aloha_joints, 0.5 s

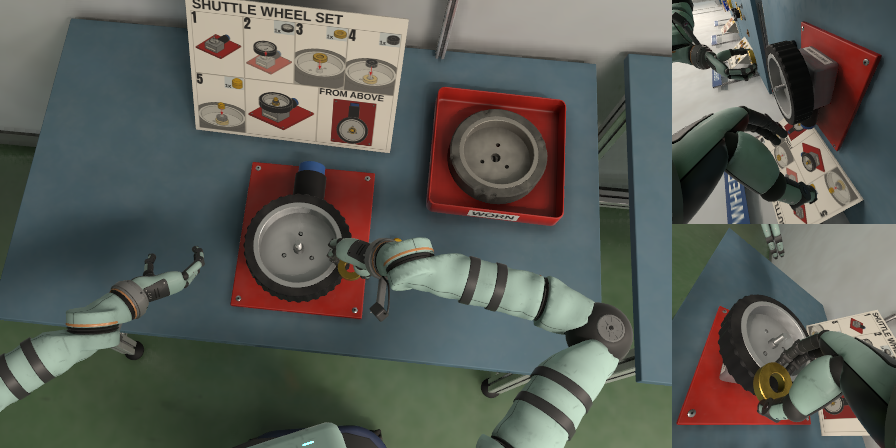R joints 74 66 -60 122 92 -68 44, 461 -105 167, 0 0 -100, 64 77 0, 38, tips 12 12 105, 20 63 105, 5 63 105. L joints 48 85 -47 131 55 -29 -20, 493 200 181, 82 1 -58, -1 100 0, 64, tips 13 -1 104, 17 -78 105, 4 -77 105. Torso joints 235. Base. Camera 142 -63 1324, 33 -2 -95, -7 -100 0
[0.831, 1.483, -0.827, 2.288, 0.967, -0.507, -0.343, 0.79, 0.013, -0.001, 0.104, 0.017, -0.078, 0.105, 0.004, -0.077, 0.105, 1.292, 1.146, -1.047, 2.121, 1.607, -1.181, 0.760, 0.48, 0.012, 0.012, 0.105, 0.020, 0.063, 0.105, 0.005, 0.063, 0.105, 0.235, 0.000, 0.000, 0.000]

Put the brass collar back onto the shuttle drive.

[0.828, 1.488, -0.827, 2.290, 0.964, -0.491, -0.356, 0.79, 0.013, -0.001, 0.104, 0.017, -0.078, 0.105, 0.004, -0.077, 0.105, 1.417, 0.817, -1.111, 1.802, 1.555, -1.228, 0.781, 0.30, 0.014, 0.031, 0.101, 0.019, 0.053, 0.103, 0.005, 0.055, 0.103, 0.235, 0.000, 0.000, 0.000]
